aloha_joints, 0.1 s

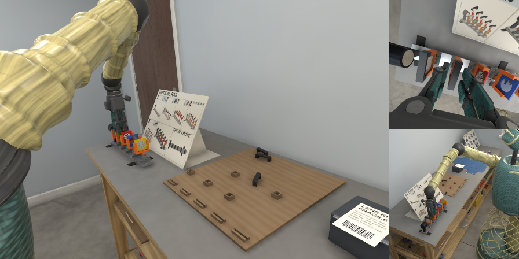R joints 119 -9 51 75 -45 -63 86, 752 266 984, 0 0 -100, -41 -91 0, 30. Torso joints 638. Base. Camera -7 -617 1284, 81 50 -30, 50 -86 -8
[2.081, -0.163, 0.894, 1.304, -0.787, -1.096, 1.502, 0.27, 0.638, 0.000, 0.000, 0.000]

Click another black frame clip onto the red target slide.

[2.091, -0.161, 0.898, 1.304, -0.780, -1.105, 1.499, 0.27, 0.638, 0.000, 0.000, 0.000]
